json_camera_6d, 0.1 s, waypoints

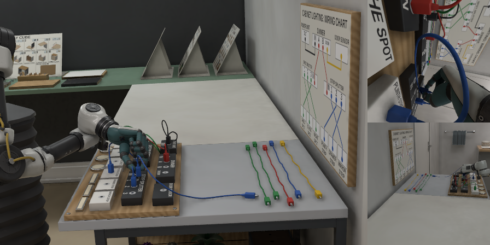R -122 119 1438, 22 72 -66, 98 -16 15, 3, tips 15 32 125, 17 56 126, 7 44 65, -10 43 57, -22 42 52. Base. Camera 1363, -6 -97 -25
{"arm": {"position": [-0.122, 0.119, 1.438], "rotation": [0.003, 0.675, 0.737, 0.975, -0.165, 0.146], "gripper": 0.003, "thumb": [0.015, 0.032, 0.125], "index": [0.017, 0.056, 0.126], "middle": [0.007, 0.044, 0.065], "ring": [-0.010, 0.043, 0.057], "little": [-0.022, 0.042, 0.052]}, "base": [0.000, 0.000, 0.000]}

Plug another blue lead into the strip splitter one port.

{"arm": {"position": [-0.130, 0.120, 1.438], "rotation": [-0.001, 0.673, 0.739, 0.976, -0.161, 0.148], "gripper": 0.000, "thumb": [0.016, 0.041, 0.123], "index": [0.017, 0.048, 0.123], "middle": [0.007, 0.044, 0.064], "ring": [-0.010, 0.043, 0.057], "little": [-0.021, 0.041, 0.052]}, "base": [0.000, 0.000, 0.000]}
